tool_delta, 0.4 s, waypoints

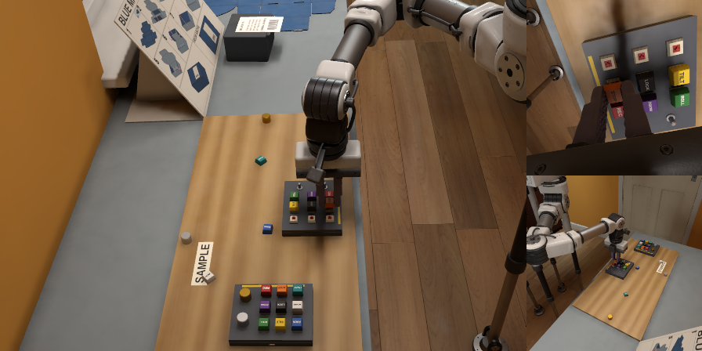R 47 827 833, 0 100 -1, -100 1 7, 17. Base. Camera 885, -6 67 74, 100 9 0

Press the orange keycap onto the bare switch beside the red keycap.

R500500514499499500483 B500500500
